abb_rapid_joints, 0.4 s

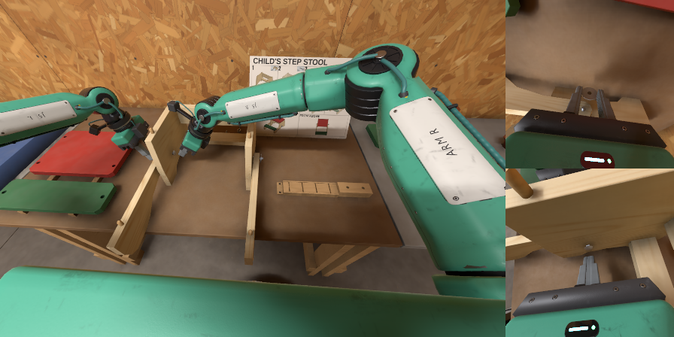R joints 101 -6 -114 77 -58 32 158, 558 273 84, -1 62 -79, 100 0 -1, 0. L joints 103 68 -114 99 -70 69 114, 565 389 65, 0 -31 -95, 100 -1 0, 29. Torso joints 602. Base. Camera 132 8 538, 63 4 -77, 6 -100 0
T_ROB_R: MoveAbsJ [101.1,-5.8,-114.1,77.4,-57.7,32.0,157.6], vmax, fine, tool0;
T_ROB_R: g_MoveTo 0.0;
T_ROB_L: MoveAbsJ [103.3,67.6,-113.9,98.6,-69.9,69.4,114.2], vmax, fine, tool0;
T_ROB_L: g_MoveTo 28.8;
Set_torso [602.3];
Set_base [0.0,0.0,0.0];

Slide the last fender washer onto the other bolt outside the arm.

T_ROB_R: MoveAbsJ [101.1,-5.7,-114.1,77.4,-57.7,32.0,157.6], vmax, fine, tool0;
T_ROB_L: g_MoveTo 0.0;
